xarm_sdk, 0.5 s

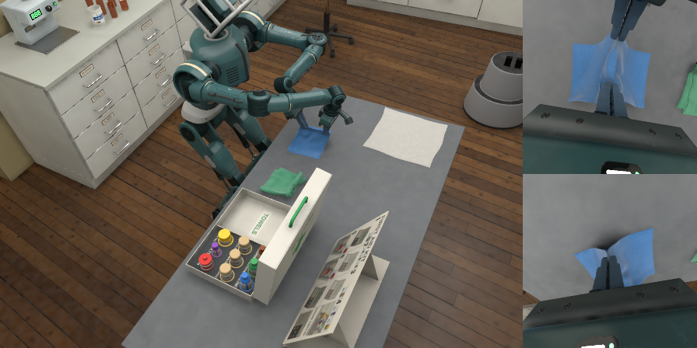R 537 -23 80, -18 3 -98, -2 -100 -3, 2. L 440 -27 80, 44 1 -90, 0 -100 -1, 3. Base. Camera 1055 -1300 1343, -38 56 -74, 87 49 -8
right.set_servo_cartesian([537.0, -23.0, 79.6, -178.3, 10.4, -0.9])
right.set_gripper_position(18)
left.set_servo_cartesian([439.7, -26.7, 80.4, -179.1, -26.2, -0.6])
left.set_gripper_position(23)
base.move(0.0, 0.0, 0.0)

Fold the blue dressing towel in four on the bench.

right.set_servo_cartesian([537.4, -1.9, 144.0, -171.0, 10.3, 0.5])
left.set_servo_cartesian([438.8, -5.5, 144.6, -171.2, -25.9, -4.1])
left.set_gripper_position(21)
base.move(0.0, -0.2, 0.0)
